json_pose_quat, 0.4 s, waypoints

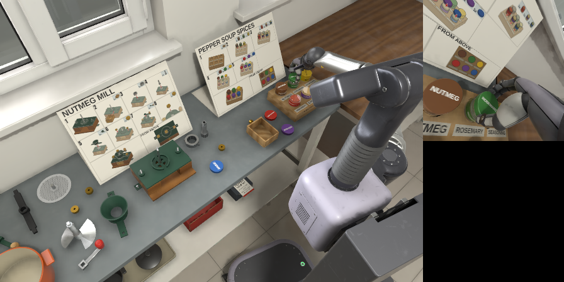R 655 -346 101, 0 0 -100, 96 -26 0, 43, tips 13 12 105, 21 68 105, 6 69 105, -9 36 47. Base. Camera -162 418 1019, 55 -25 -79, -41 -91 0
{"arm": {"position": [0.655, -0.346, 0.101], "rotation": [0.002, 0.795, 0.607, -0.001], "gripper": 0.043, "thumb": [0.013, 0.012, 0.105], "index": [0.021, 0.068, 0.105], "middle": [0.006, 0.069, 0.105], "ring": [-0.009, 0.036, 0.047]}, "base": [0.000, 0.000, 0.000]}

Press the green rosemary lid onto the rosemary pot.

{"arm": {"position": [0.655, -0.345, 0.090], "gripper": 0.029, "thumb": [0.018, 0.052, 0.090], "index": [0.018, 0.046, 0.100], "middle": [0.005, 0.048, 0.099], "ring": [-0.009, 0.036, 0.046]}}
